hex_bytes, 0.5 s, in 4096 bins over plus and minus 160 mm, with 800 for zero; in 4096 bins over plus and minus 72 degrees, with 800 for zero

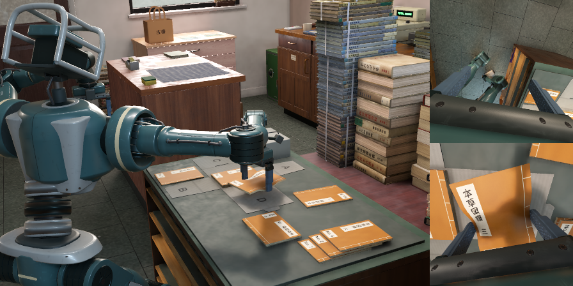R 98 666 1453, 0 100 0, 62 0 -79, 103. L -470 501 1716, 0 100 0, 94 0 35, 110. Base. Camera 726, -2 34 94, 100 5 0

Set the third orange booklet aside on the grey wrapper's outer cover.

77A76A8FE8007F599712A800800800800800800000800800800
